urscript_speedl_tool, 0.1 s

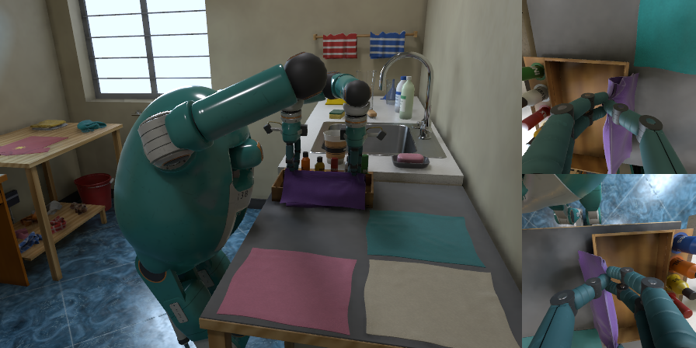R 79 412 1174, 1 99 10, 25 -10 96, 0, tips 0 -7 143, 12 5 145, -12 0 146. L 259 422 1134, 3 99 11, -24 11 -96, 0, tips 0 1 143, 12 -9 145, -12 -11 145. Base. Camera 524, -1 35 94, 100 4 0

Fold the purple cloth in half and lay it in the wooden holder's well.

speedl(in_tool([-0.001, 0.062, 0.036, -0.20, 0.00, 0.00]), a=5) # right
rq_move(255) # right
set_thumb([0.000, 0.000, 0.000]) # right
set_index([0.000, 0.000, 0.000]) # right
set_middle([0.000, 0.000, 0.000]) # right
speedl(in_tool([-0.001, -0.064, 0.031, 0.21, -0.03, 0.00]), a=5) # left
rq_move(255) # left
set_thumb([0.000, 0.000, 0.000]) # left
set_index([0.000, 0.000, 0.000]) # left
set_middle([0.000, 0.000, 0.000]) # left
set_base([0.000, 0.000, 0.00])
